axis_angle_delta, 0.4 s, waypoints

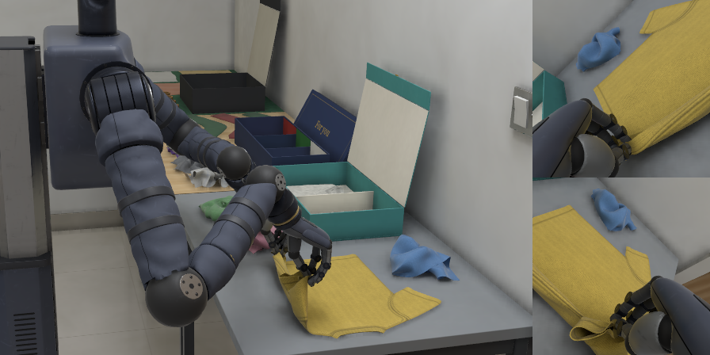R 415 -183 887, -6 0 -100, 99 15 -6, 0, tips 15 53 119, 23 59 126, 2 56 125, -12 50 122, -28 52 109. L 421 46 845, -5 1 -100, -99 9 5, 0, tips 18 -48 121, 22 -60 126, 4 -49 122, -12 -50 122, -27 -52 109. Base. Camera -38 -1567 1556, 25 92 -31, 97 -25 2

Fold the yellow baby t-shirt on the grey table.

right position: 0.2 0.0 0.0; rotation: -0.11 -0.99 0.08 0.1; thumb: 0.6 2.4 -1.6; index: -0.3 -2.6 -1.2; middle: 0.2 -1.2 -0.6; ring: 0.0 0.0 0.0; little: 0.0 0.0 0.0
left position: 0.1 0.0 0.0; rotation: -0.07 0.54 0.84 0.2; thumb: 0.3 -3.0 -2.0; index: -0.2 2.9 -1.3; middle: 0.1 0.6 -0.3; ring: 0.0 0.0 0.0; little: 0.0 -0.1 0.0
base: 0.0 0.0 0.0
